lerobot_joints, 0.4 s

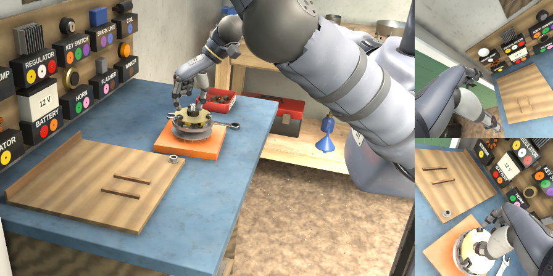R joints 100 49 -92 117 70 -68 53, 524 -133 125, -1 0 -100, 94 34 0, 23, tips 15 21 125, 15 73 126, 6 44 68, -10 40 60, -21 39 54. L joints 125 20 -75 65 -100 104 -132, 579 118 444, 0 0 -100, -100 -9 0, 96, tips 15 12 123, 21 -106 124, 4 -106 125, -13 -107 122, -28 -104 102. Torso joints 603. Base. Camera 331 877 570, 12 -88 -46, -98 -17 6
{"right_j1.pos": 100.4, "right_j2.pos": 49.1, "right_j3.pos": -91.9, "right_j4.pos": 116.9, "right_j5.pos": 70.4, "right_j6.pos": -68.3, "right_j7.pos": 53.2, "right_grip.pos": 24, "right_thumb_x.pos": 15.1, "right_thumb_y.pos": 20.6, "right_thumb_z.pos": 124.5, "right_index_x.pos": 15.0, "right_index_y.pos": 73.1, "right_index_z.pos": 125.5, "right_middle_x.pos": 6.4, "right_middle_y.pos": 44.4, "right_middle_z.pos": 68.4, "right_ring_x.pos": -9.7, "right_ring_y.pos": 40.3, "right_ring_z.pos": 59.5, "right_little_x.pos": -21.4, "right_little_y.pos": 38.9, "right_little_z.pos": 54.1, "left_j1.pos": 125.1, "left_j2.pos": 20.4, "left_j3.pos": -75.4, "left_j4.pos": 65.4, "left_j5.pos": -99.6, "left_j6.pos": 104.1, "left_j7.pos": -132.3, "left_grip.pos": 100, "left_thumb_x.pos": 15.1, "left_thumb_y.pos": 12.0, "left_thumb_z.pos": 123.1, "left_index_x.pos": 21.1, "left_index_y.pos": -105.6, "left_index_z.pos": 124.2, "left_middle_x.pos": 4.0, "left_middle_y.pos": -106.2, "left_middle_z.pos": 125.3, "left_ring_x.pos": -12.6, "left_ring_y.pos": -106.9, "left_ring_z.pos": 121.5, "left_little_x.pos": -28.1, "left_little_y.pos": -104.4, "left_little_z.pos": 102.2, "t1.pos": 603.4, "forward.pos": 0.0, "left.pos": 0.0, "turn_left.pos": 0.0}

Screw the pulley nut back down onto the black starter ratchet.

{"right_j1.pos": 94.9, "right_j2.pos": 34.0, "right_j3.pos": -95.4, "right_j4.pos": 110.8, "right_j5.pos": 59.6, "right_j6.pos": -68.2, "right_j7.pos": 66.0, "right_grip.pos": 24, "right_thumb_x.pos": 15.2, "right_thumb_y.pos": 20.4, "right_thumb_z.pos": 124.5, "right_index_x.pos": 15.0, "right_index_y.pos": 73.3, "right_index_z.pos": 125.5, "right_middle_x.pos": 6.4, "right_middle_y.pos": 43.7, "right_middle_z.pos": 73.9, "right_ring_x.pos": -9.7, "right_ring_y.pos": 40.3, "right_ring_z.pos": 63.3, "right_little_x.pos": -21.3, "right_little_y.pos": 39.5, "right_little_z.pos": 57.3, "left_j1.pos": 125.1, "left_j2.pos": 20.4, "left_j3.pos": -75.4, "left_j4.pos": 65.6, "left_j5.pos": -99.6, "left_j6.pos": 104.2, "left_j7.pos": -132.2, "left_grip.pos": 100, "left_thumb_x.pos": 15.0, "left_thumb_y.pos": 12.0, "left_thumb_z.pos": 123.1, "left_index_x.pos": 21.1, "left_index_y.pos": -105.6, "left_index_z.pos": 124.2, "left_middle_x.pos": 4.0, "left_middle_y.pos": -106.2, "left_middle_z.pos": 125.3, "left_ring_x.pos": -12.6, "left_ring_y.pos": -106.9, "left_ring_z.pos": 121.5, "left_little_x.pos": -28.2, "left_little_y.pos": -104.4, "left_little_z.pos": 102.2, "t1.pos": 604.2, "forward.pos": 0.0, "left.pos": 0.0, "turn_left.pos": 0.0}
